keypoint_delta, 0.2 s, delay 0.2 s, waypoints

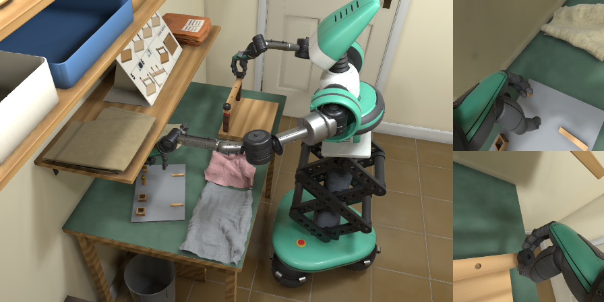R 66 1108 1754, -2 100 0, -66 -1 75, 28, tips 16 24 125, 24 65 126, 6 68 126, -10 43 56, -22 42 51. L -273 1220 1254, 0 100 0, 87 0 -49, 47, tips 15 -16 125, 23 -77 125, 6 -78 125, -10 -40 66, -21 -39 60. Base. Camera 1286, 0 67 74, 100 0 0

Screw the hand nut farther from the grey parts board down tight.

R500501501503501497498501504t500499500i500501500m500501500r500500500l500500500 L500499501497500502505500497t500500500i501500500m500500500r500500500l500500500 B500500500
